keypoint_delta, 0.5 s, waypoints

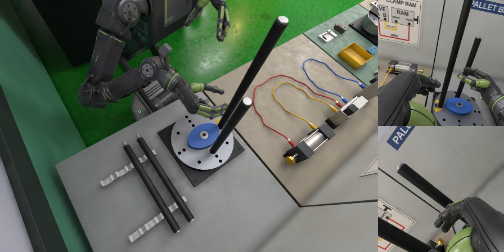R 143 459 312, 99 8 7, 7 7 -100, 36, tips 15 21 124, 24 72 125, 6 72 125, -10 40 64, -21 39 59. L 88 406 537, -35 65 -67, -83 12 54, 96, tips 15 12 123, 21 -106 124, 4 -106 125, -13 -107 122, -28 -104 102. Base. Camera 721, 9 90 43, 99 -10 0

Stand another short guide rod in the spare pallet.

R438515449484592451449613467t500499500i500500500m500500500r500500502l500501499 L501500500 B500500500
